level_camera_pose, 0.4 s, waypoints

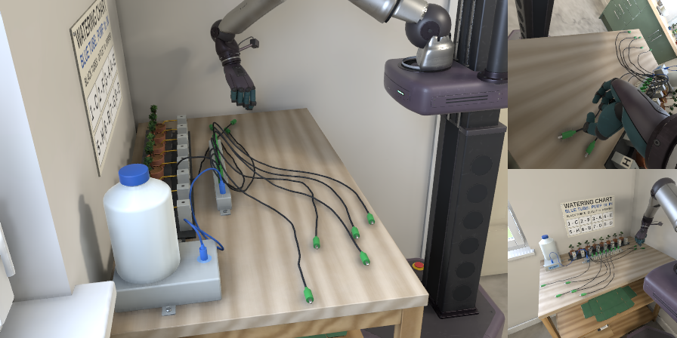R -61 561 1564, -12 99 10, 54 15 -83, 11, tips 17 29 106, 17 65 108, 6 44 74, -10 40 66, -21 39 59. Base. Camera 1493, -2 44 90, 100 5 0
R485640641488599510554515417011t500500500i500500500m500500500r500500500l500500500 B500500500

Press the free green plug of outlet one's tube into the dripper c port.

R479643645492596527589519459011i500501501
